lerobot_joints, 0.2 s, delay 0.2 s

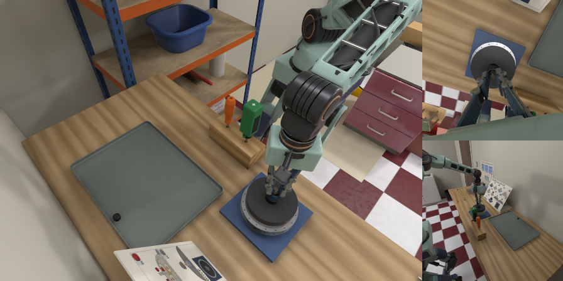R joints -57 46 -52 85 39 68 143, 535 231 151, -1 2 -100, 57 -82 -2, 18. Torso joints 377. Base. Camera 874 339 697, -46 -45 -77, -72 69 2
{"j1.pos": -56.7, "j2.pos": 45.9, "j3.pos": -52.2, "j4.pos": 84.8, "j5.pos": 38.7, "j6.pos": 68.5, "j7.pos": 143.3, "grip.pos": 13, "t1.pos": 376.8, "forward.pos": 0.0, "left.pos": 0.0, "turn_left.pos": 0.0}

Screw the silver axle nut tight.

{"j1.pos": -56.7, "j2.pos": 46.3, "j3.pos": -52.4, "j4.pos": 84.3, "j5.pos": 38.4, "j6.pos": 68.9, "j7.pos": 144.0, "grip.pos": 23, "t1.pos": 376.8, "forward.pos": 0.0, "left.pos": 0.0, "turn_left.pos": 0.0}
